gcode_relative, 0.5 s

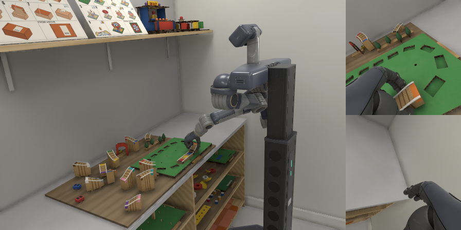R 299 -522 172, 0 0 -100, 83 -56 0, 96, tips 15 -12 123, 21 106 124, 4 106 125, -13 107 122, -28 104 102. L 358 100 56, 5 -22 -97, -99 -13 -2, 31, tips 15 -24 124, 23 -70 125, 7 -70 125, -10 -43 56, -22 -42 51. Base. Camera -551 1346 725, 62 -73 -28, -78 -63 -8

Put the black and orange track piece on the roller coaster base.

T2 G91 G1 X0.1 Y0.6 Z-7.5 A0.0 B0.0 C0.0 S18.4
T2 M100 (thumb) -0.2 6.8 2.3
T2 M100 (index) 0.8 -3.1 0.8
T2 M100 (middle) -0.1 -2.5 1.1
